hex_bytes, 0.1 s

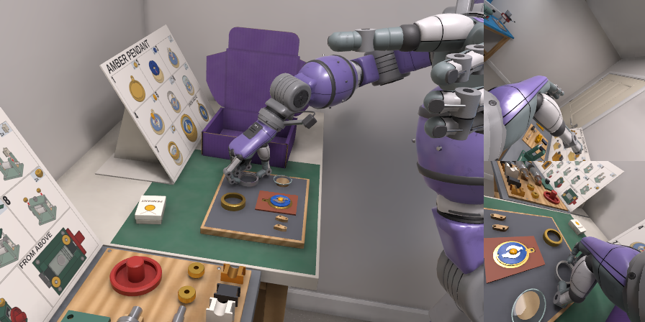R 38 522 859, 0 100 0, -88 0 -48, 26, tips 16 19 106, 17 75 108, 7 45 64, -10 41 58. L 107 82 309, -94 2 -35, -35 3 94, 96, tips 15 12 123, 21 -106 124, 4 -106 125, -13 -107 122. Base. Camera 540, 2 48 88, 100 -5 0

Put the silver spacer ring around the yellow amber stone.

8047FF79C800800800E24800800800800800800800800800800800800800800800800800800000800800800800800800800800800800800800800800800
